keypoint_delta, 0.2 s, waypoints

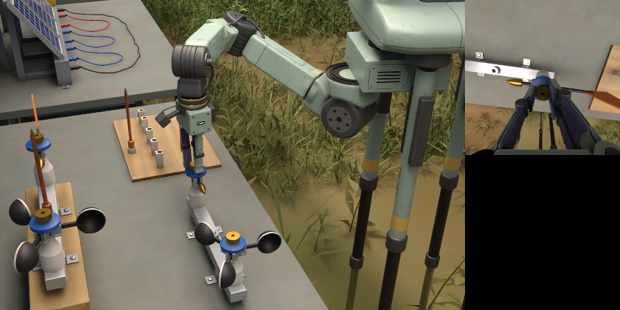R -90 707 1166, 0 100 0, -43 0 90, 24. Base. Camera 859, 0 51 86, 100 1 0

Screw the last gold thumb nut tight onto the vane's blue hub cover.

R500501500479500505522500496 B500500500
